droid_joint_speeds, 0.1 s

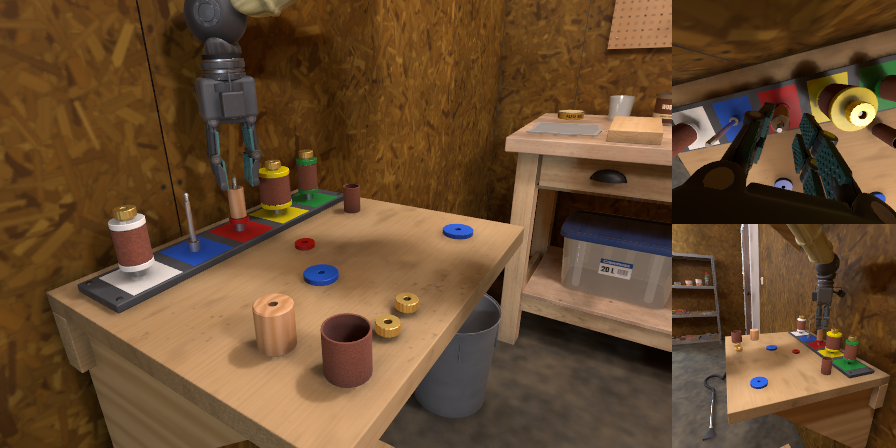R joints 125 29 22 67 -38 -66 62, 922 -424 988, 1 0 -100, -82 -58 -1, 35. Torso joints 603. Base. Camera 631 208 1165, 19 -91 -37, -98 -19 -4

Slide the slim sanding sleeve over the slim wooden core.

[0.33, 0.26, -0.08, 0.36, -0.16, -0.03, 0.02, 0.68, 0.001, 0.000, 0.000, 0.00]
